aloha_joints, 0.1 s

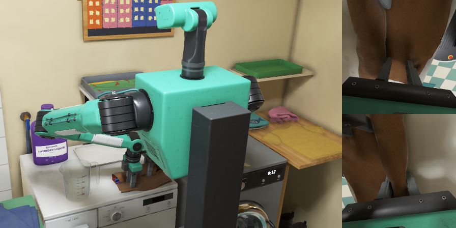R joints 48 30 -80 100 54 -77 -22, 488 -70 15, 0 13 -99, 100 0 0, 30. L joints 68 21 -111 106 55 -72 5, 431 40 15, 9 3 -100, -100 2 -9, 33. Torso joints 802. Base. Camera -1005 691 991, 80 -47 -38, -49 -87 5
[1.182, 0.374, -1.941, 1.856, 0.953, -1.255, 0.085, 0.30, 0.832, 0.521, -1.402, 1.741, 0.950, -1.345, -0.382, 0.28, 0.802, 0.000, 0.000, 0.000]

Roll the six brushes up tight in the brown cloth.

[1.179, 0.374, -1.943, 1.854, 0.949, -1.252, 0.085, 0.35, 0.832, 0.520, -1.402, 1.739, 0.950, -1.345, -0.380, 0.26, 0.801, 0.000, 0.000, 0.000]
